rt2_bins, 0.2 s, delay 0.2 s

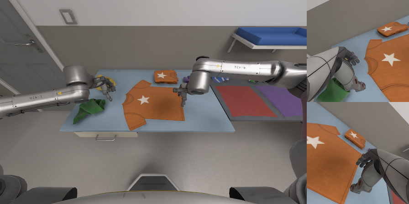R 565 -171 884, 0 0 -100, 100 -7 0, 69, tips 12 8 134, 25 93 136, 6 94 135, -11 95 131. L 589 252 906, 0 -25 -97, -99 -12 3, 69, tips 12 -8 134, 25 -93 135, 6 -94 135, -11 -94 131. Base. Head 0 48. Camera 134 1 1341, 67 0 -75, 0 -100 0

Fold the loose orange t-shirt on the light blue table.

0 128 128 128 128 128 128 85 128 128 128 128 128 128 128 128 128 128 128 128 129 114 124 143 127 116 85 128 128 128 128 128 128 128 128 128 128 128 128 128 128 128 128 128
